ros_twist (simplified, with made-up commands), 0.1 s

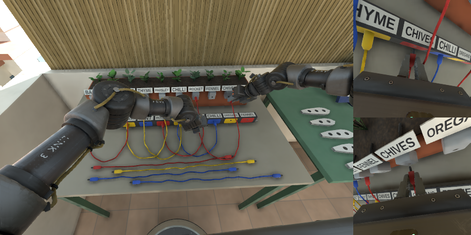R 703 -364 113, 48 28 -83, -4 -94 -34, 13. L 597 -165 38, 47 -32 -82, -5 -94 34, 13. Base. Camera 129 -7 647, 66 -6 -75, -10 -100 0

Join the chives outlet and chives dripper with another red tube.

right_twist: {linear: {x: 0.046, y: 0.003, z: -0.004}, angular: {x: 0.00, y: 0.00, z: 0.00}}
right_gripper: {position: 0.000}
left_twist: {linear: {x: 0.044, y: -0.005, z: 0.002}, angular: {x: 0.00, y: 0.00, z: 0.00}}
left_gripper: {position: 0.000}
cmd_vel: {linear: {x: 0.000, y: 0.000}, angular: {z: 0.00}}
